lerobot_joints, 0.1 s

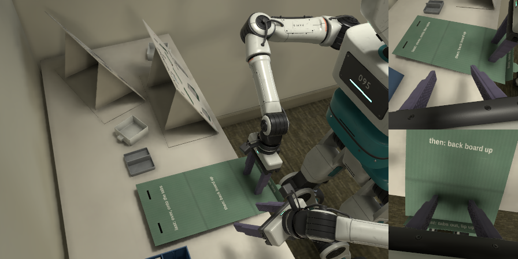R joints 103 8 -116 95 -87 64 -96, 448 5 14, 14 0 -99, 2 -100 0, 70. L joints 106 56 -119 99 -54 37 -44, 540 161 103, 28 -62 -73, -91 -41 0, 80. Torso joints 307. Camera 851 598 1033, -22 -63 -74, -94 33 0
{"right_j1.pos": 102.7, "right_j2.pos": 7.8, "right_j3.pos": -115.8, "right_j4.pos": 94.9, "right_j5.pos": -87.1, "right_j6.pos": 64.3, "right_j7.pos": -95.6, "right_grip.pos": 55, "left_j1.pos": 106.2, "left_j2.pos": 56.1, "left_j3.pos": -118.9, "left_j4.pos": 98.9, "left_j5.pos": -54.2, "left_j6.pos": 37.5, "left_j7.pos": -43.6, "left_grip.pos": 63, "t1.pos": 307.4}

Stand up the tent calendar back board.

{"right_j1.pos": 104.8, "right_j2.pos": 6.4, "right_j3.pos": -119.5, "right_j4.pos": 102.2, "right_j5.pos": -98.0, "right_j6.pos": 61.2, "right_j7.pos": -83.0, "right_grip.pos": 55, "left_j1.pos": 101.6, "left_j2.pos": 52.9, "left_j3.pos": -119.2, "left_j4.pos": 96.0, "left_j5.pos": -48.1, "left_j6.pos": 31.6, "left_j7.pos": -30.5, "left_grip.pos": 63, "t1.pos": 306.5}
